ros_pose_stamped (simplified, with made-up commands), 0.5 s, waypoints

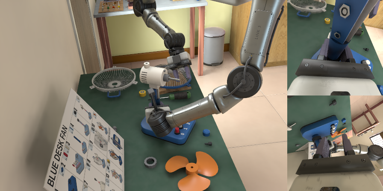R 144 -58 151, 29 63 -72, -66 68 32, 40. L 321 -29 93, -52 -81 -26, -84 54 0, 34. Base. Camera 898 770 812, -45 -70 -55, -80 59 -9
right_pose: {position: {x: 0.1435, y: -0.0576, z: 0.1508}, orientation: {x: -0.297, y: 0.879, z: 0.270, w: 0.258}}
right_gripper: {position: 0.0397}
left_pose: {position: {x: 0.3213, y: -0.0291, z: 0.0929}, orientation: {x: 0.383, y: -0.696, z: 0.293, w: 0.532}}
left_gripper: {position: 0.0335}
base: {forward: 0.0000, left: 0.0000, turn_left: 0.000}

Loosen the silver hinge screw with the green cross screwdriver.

right_pose: {position: {x: 0.1061, y: -0.0776, z: 0.1200}, orientation: {x: 0.094, y: 0.983, z: 0.122, w: 0.099}}
left_pose: {position: {x: 0.3217, y: -0.0289, z: 0.0931}, orientation: {x: 0.382, y: -0.697, z: 0.294, w: 0.531}}
left_gripper: {position: 0.0000}
base: {forward: 0.0000, left: 0.0001, turn_left: 0.000}
